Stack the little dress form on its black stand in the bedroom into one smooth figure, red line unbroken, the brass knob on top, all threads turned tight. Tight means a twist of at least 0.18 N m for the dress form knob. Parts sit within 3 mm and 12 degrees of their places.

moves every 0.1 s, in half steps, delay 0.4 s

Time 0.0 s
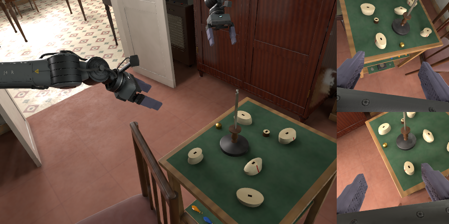C539 R473625421565571529537504407094e353575398 L546633520508566426404485477094e543511575

hold
R496496491500502500500 L502496489
R493488475500508500500 L507490474502500498500
R487482458500514500500 L513482453501500496500
R483476446498516498500 L518476437501500496500
R479468435498520498500 L519470423501498496500
R475464425500524498500 L523464410
R473462418500526498500 L524462404502500498500
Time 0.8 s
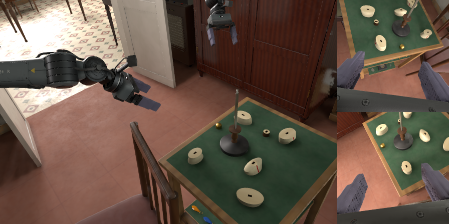C539 R471623416566571525531504405094e350572397 L548631514509567426404487477094e544509574

R473460414500526498500 L526462403501500496500
R471460414500526500500 L526464405501498496500e503502495
R471460414498528500500 L524464405
R477466427498524498500 L520468418502500498500
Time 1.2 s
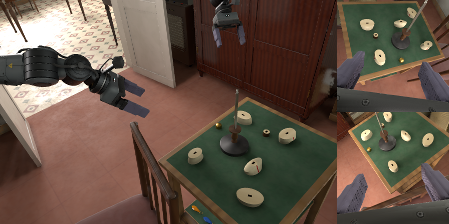C539 R466615400570570512514503401094e342565394 L552623495511567427403490476094e546505571

R481476447500516498500 L515476440
R486482460500512500500 L514484458502498498500
R486482462500512500500 L515484462
R484482458500514500500 L509482455e462602522
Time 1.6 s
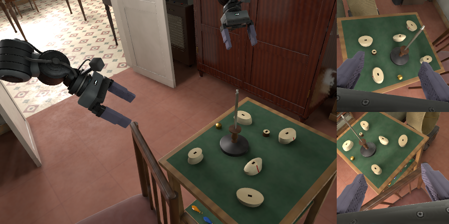C539 R460606380572569496493502400094e335557392 L558615473513567427403493475094e545509572

R483474444498518498500 L516476438502500498500e472608493
R479470435498520498500 L516474427502500498500e479614467
R473466428498522500500 L518470417502500498500e495600444
R473464424498524500500 L523466410501500496500e513576422
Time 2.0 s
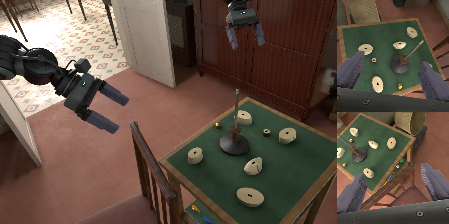C539 R456601371571569489483502402094e332553390 L561611463515568428404494474094e536530581

R475464425498524498500 L524464414501500496500e520554416
R477470435500520498500 L522468424501498496500
R482478451500516500500 L517476442501498496500
R487484466498512500500 L512484459501500496500
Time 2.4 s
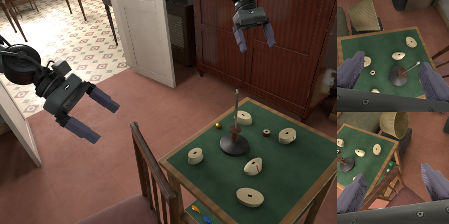C539 R451595357569569477468501405094e329546389 L565605447517568428404496474094e535552570

R492490481 L506490478502500498500
hold
hold
hold
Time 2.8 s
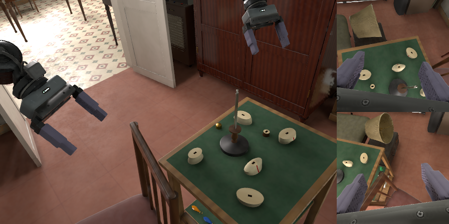C539 R447589345566568467456500410094e328543388 L569599433519568429404500474094e538558556

L502500500
B500501498
B499510487
B498524470
B498535455
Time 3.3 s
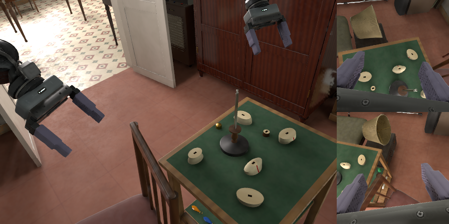C539 R446589344566568467456500410094e328543388 L569599432519568430404500473094e538558554

R502502501 B498539450
B498535456
B498523470
hold
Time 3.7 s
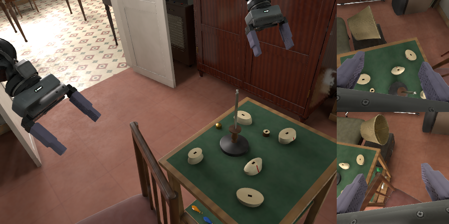C539 R440589349563568462448500414094e326543402 L570599426514568428402500481094e549558550

hold
hold
hold
hold
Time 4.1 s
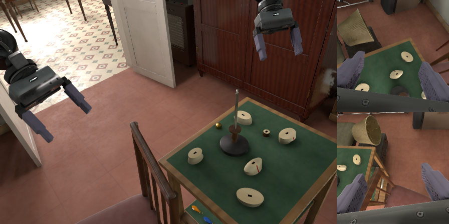C539 R435589355559568456440500420094e325543418 L571599420507568427400500491094e562558545

hold
hold
R500506500e500506500 L500506500e500506500
R500516500e500516500 L500516500e500516500
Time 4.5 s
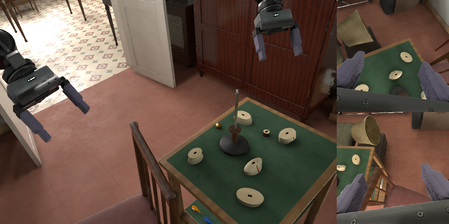C539 R434589354559568457441500419094e325543418 L570599420507568427400500491094e561558545

R500526500e500526500 L500526500e500526500
R500534500e500534500 L500532500e500534500
R500540500e500540500 L500540500e500540500
R500548500e501544502 L500550500e498544501
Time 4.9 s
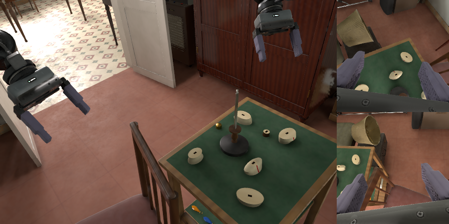C539 R434591354559568457441500419094e325544418 L570601420507568427400500491094e561560545

R500550500e501544502 L500550500e498542501
R500544500e500540500 L500544500e500540500
R500538500e500538500 L500538500e500540500
R500538500e500538500 L500538500e500540500
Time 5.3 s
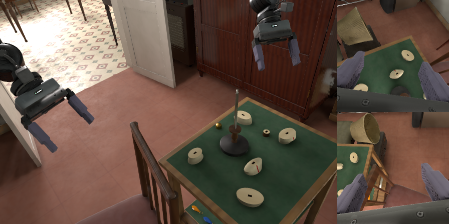C539 R434602354559568457441500419094e325553418 L570612420507568427400500491094e561569545

R500540500e500540500 L500540500e500540500
R500538500e500540500 L500538500e500540500
R500538500e500540500 L500538500e500540500
R500538500e500540500 L500538500e500540500
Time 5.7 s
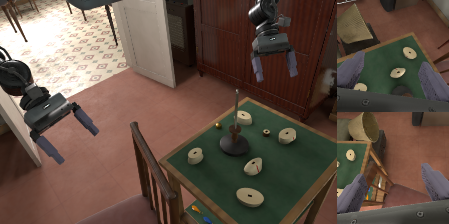C539 R434610354559568457441500419094e325562418 L570620420507568427400500491094e561578545

R500540500e500540500 L500542500e500540500
R500540500e500538500 L500540500e500538500
R500538500e500538500 L500536500e500538500
R500538500e500538500 L500536500e500538500
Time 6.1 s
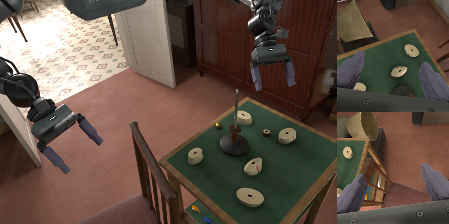C539 R434618354559568457441500419094e325571418 L570629420507568427400500491094e561587545

R500536500e500538500 L500538500e500538500
R500538500e500538500 L500540500e500538500
R500538500e500538500 L500538500e500538500
R500538500e500538500 L500538500e500538500
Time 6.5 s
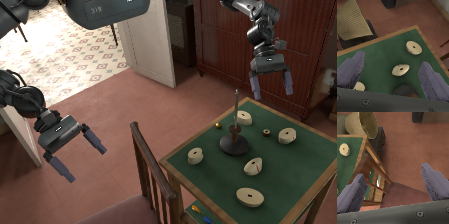C539 R434628354559568457441500419094e326580418 L570638420507568427400500491094e561595545

R500536500e500538500 L500536500e500538500
R500536500e500538500 L500536500e500538500
R500538500e500538500 L500538500e500538500
R500540500e500538500 L500538500e500538500
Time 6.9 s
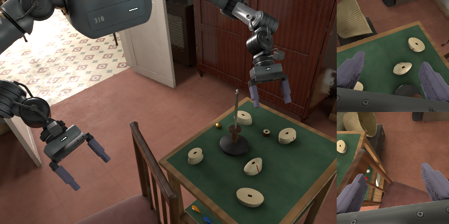C539 R434636354559568457441500419094e326588418 L570646420507568427400500491094e561604545

R498538501e500538500 L500538500e502538499
R500530500e499536498 L500532500e502536499
R500522500e499530498 L500522500e504530499
R500512500 L500510500e502518499
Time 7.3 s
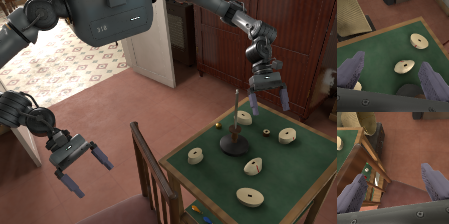C539 R434645354559568457441500419094e326597418 L570655420507568427400500491094e561613545

L500504500
hold
hold
hold
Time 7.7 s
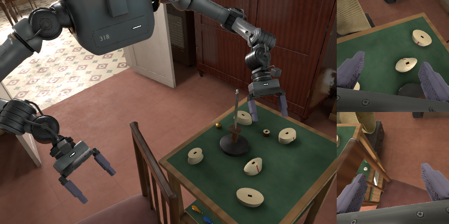C539 R434649354559568457441500419094e325603418 L570659420507568427400500491094e561619545

hold
L501496485500494500483
L501490465500488500500
L502484445500484500500
L506480433497478499500
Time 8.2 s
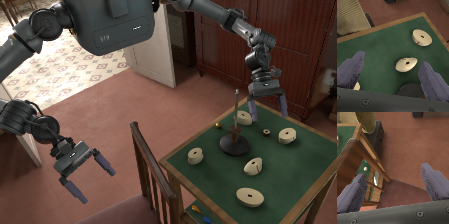C539 R434649354559568457441500419094e325603418 L570660420507568427400500491094e561619545

L506476421497474499500
L504474412500470500500
L507472407500468500500
L505472408497470499500
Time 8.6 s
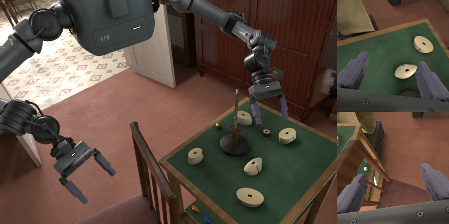C539 R434649354559568456441500419094e325603418 L571656409516568428402500478077e560623534

L503474413497470499500
L497484422499468498500
L473518446499468498500
L447554475499468498500
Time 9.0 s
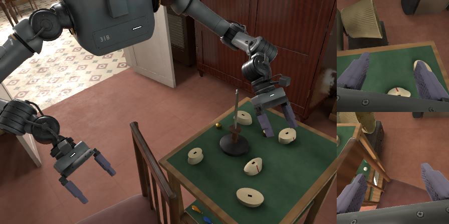C539 R434649354559568456441500420094e325603418 L572650388532567433410500456077e555625511

L438572494499468498500
L436572495497470499500
L438570490497470499500
L438572490499470498500
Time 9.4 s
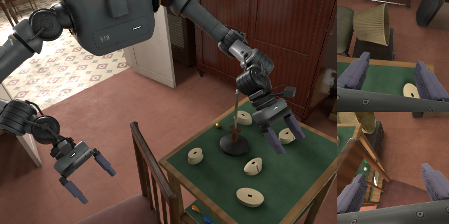C539 R434649354559568456441500419094e325603418 L567654376548567443423500436077e549624496

L439572492499470498500
L443572492499470498500
L453566490499474498500
L465560492500478500500
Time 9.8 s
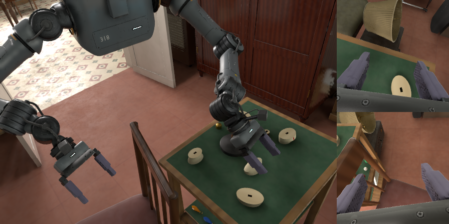C539 R434649354559568456441500419094e325603418 L553670374561565455440500420077e542624486

L483546494500484500500
L497532497500490500500
L502514499500494500500
L502504499
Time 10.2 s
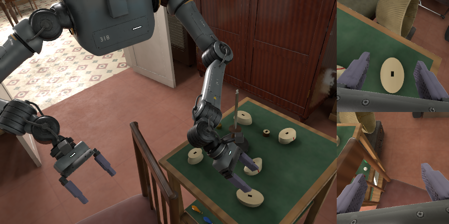C539 R434649354559568456441500419094e325603418 L542684372570564468458500409077e527625474

hold
L500500500
L500502500
L507516497
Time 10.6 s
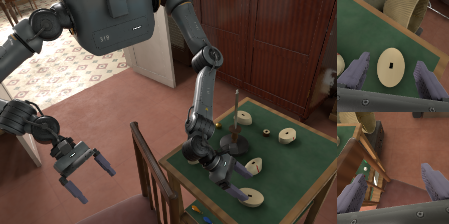C539 R434649354559568457441500419094e325603418 L542689372571564472463500407077e522625471

L513530495
L516540492
L518544491
L514538492
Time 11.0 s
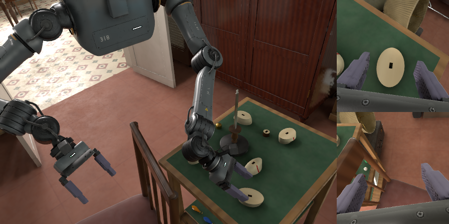C539 R434650354559568457441500419094e325603418 L543690371571564472463500407077e521625470

L509526496
L504514499
hold
hold
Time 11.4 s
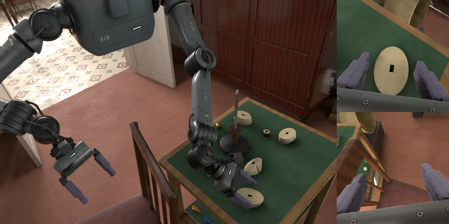C539 R434650354559568456441500419094e325603418 L546699370571564472463500407077e513623466

L500500500500500500467
hold
hold
hold
hold
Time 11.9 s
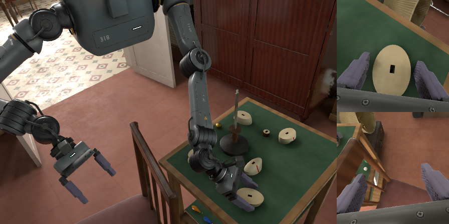C539 R434649354559568457441500419094e325603418 L547701370571564472463500407077e511623465

hold
hold
hold
R500498500 L500496500
R500488500e500488500 L500488500e501492504
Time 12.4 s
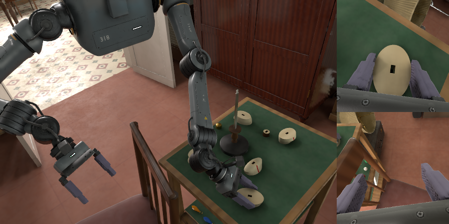C539 R434650354559568457441500419094e325603418 L547701369571564472463500407057e510623465

R500476500e500474500 L501476502e497478503
R500464500e500462500 L498464501e499464503
R500456500e500458500 L500454500e506460504
R502450499e501456497 L500448500e513460506
R502452499e501456497 L500452500e510460505
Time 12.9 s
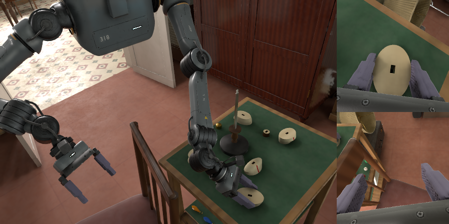C539 R434646354559568457441500419094e325600418 L547698370571564472463500407057e511621465

R500458500e500460500 L502456499e503460501
R498460501e500460500 L500460500e500460500
R500464500e500462500 L500464500e497462499
R500462500e500462500 L500462500e500462500
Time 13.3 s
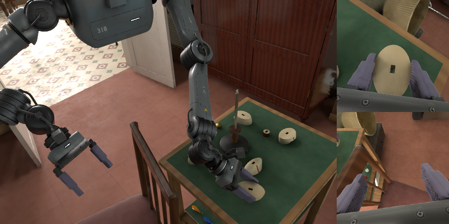C539 R434636354559568456441500419094e325591417 L547687370571564472463500407057e513612466

R500460500e500462500 L500460500e501462502
R500464500e500462500 L500464500e497462499
R500466500e500464500 L500466500e497462499
R500464500e500464500 L500464500e500462500
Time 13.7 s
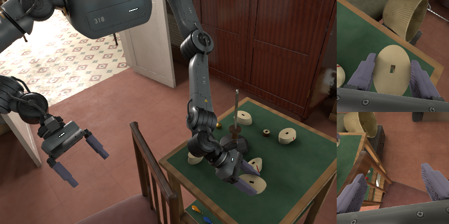C539 R434628354559568457441500419094e325582417 L547679370571564472463500407057e513603466

R500464500e500462500 L500462500e500462500
R500464500e500462500 L500462500e498462501
R500462500e500462500 L500462500e498462501
R500466500e501464502 L500468500e493460498
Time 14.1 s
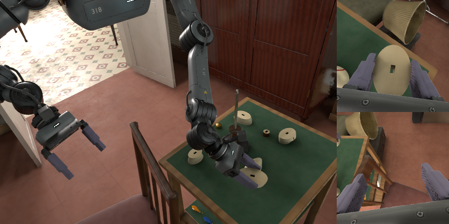C539 R434620354559568457441500419094e325573417 L547671370571564472463500407057e513595466

R500478500e501470502 L500478500e484462493
R500492500 L500490500e490480495
Le497496499
hold
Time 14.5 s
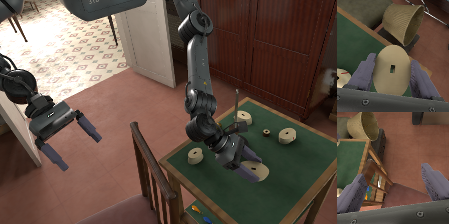C539 R434611354559568457441500419094e325565417 L547663370571564472463500407057e512586466

hold
hold
R500498500 L502494506500506500500
L503488514500514500500
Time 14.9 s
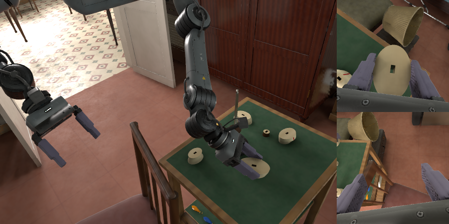C539 R434610354559568457441500419094e325563418 L547661370571564472463500407057e510584465

L510482526500520500500
L510478531500526500500
L509474535500532500500
L509470539500534500500
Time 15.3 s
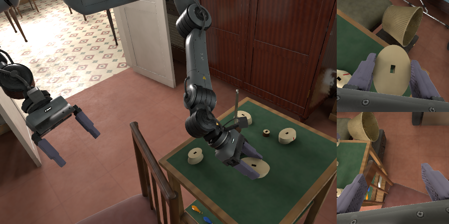C539 R434610354559568456441500419094e325563418 L547660370570564470460500408057e518586470

L510468543500536500500
L510468543500538500500
L510468541500538500500
L508470542500538500500
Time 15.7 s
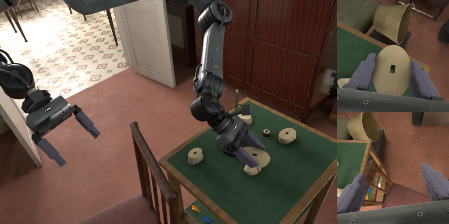C539 R434610354559568457441500419094e325563418 L549655378562564455442500419057e539588487

L508470542501536502500
L509468544501536502500
L509468544498538501500
L509468544498538501500
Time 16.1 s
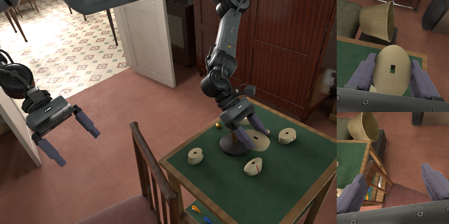C539 R434610354559568457441500419094e325563418 L551647387547564440421501439057e555583504

L507468545500536500500
L507468545500536500500
L507470545500536500500
L509468546500536500500
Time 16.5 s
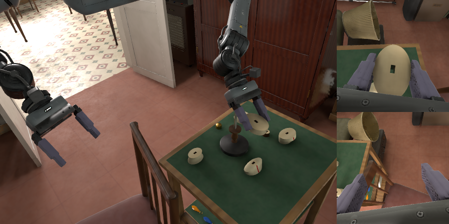C539 R434610354559568457441500419094e325563418 L552641398528564429407500463057e565574519

L507468546500538500500
L507470546501538502500
L508470548501536502500
L508470548500536500500
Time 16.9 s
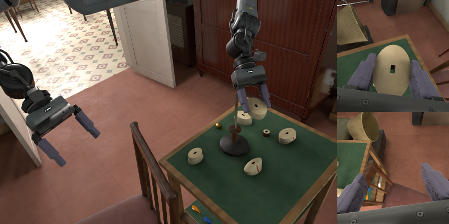C539 R434610354559568457441500419094e325563418 L554634408508564424400500490057e571563533

L507478551500536500500
L508488553500538500500
L509498557500538500500
L510504558500536500500
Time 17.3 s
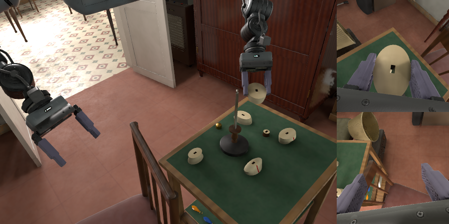C539 R434610354559568457441500419094e325563418 L556626420483564425403500522057e573554543

L510504558501536502500
L510504558501536502500
L508504553500532500500
L504504543500526500500
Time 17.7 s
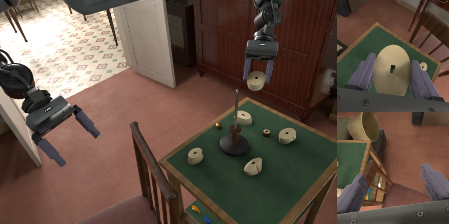C539 R434610354559568457441500419094e325563418 L557625431465564432411500546057e573549549

L498504529500520500500
L495504515500514500500
L496502506
hold
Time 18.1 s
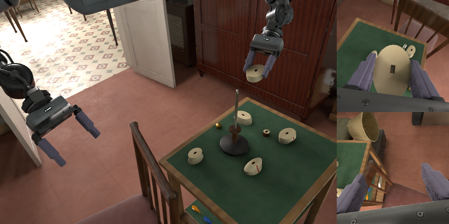C539 R434610354559568457441500419094e325563418 L559626444449564443426500567057e573547550

hold
hold
L480500482502502499500
L460500464
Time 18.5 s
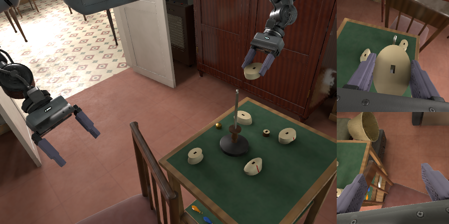C539 R434610354559568457441500419094e325563418 L558626447444564447432500573057e574547549

L445500448
L442500445498502501500
L447502452
L460506464
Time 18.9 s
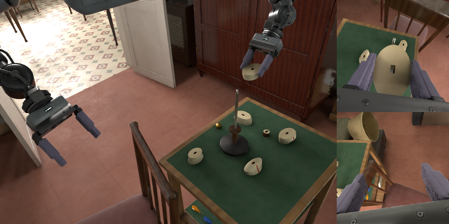C539 R434610354559568457441500419094e325563418 L554626443444564448432500574057e574548546

L476508477
L489510489
L497512497
L500516500
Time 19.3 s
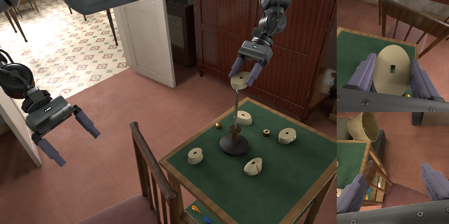C539 R434610354559568456441500419094e325563418 L542627432443564449433500574057e574553539

L500518500
L500520500
L500524500
L500524500
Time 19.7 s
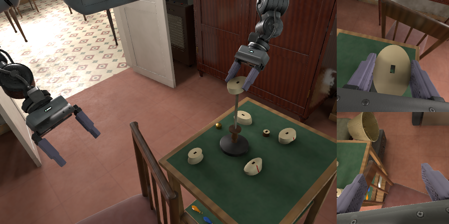C539 R434610354559568457441500419094e325563418 L541630431443564448433500574057e574555537

L500514500
hold
hold
L500516500
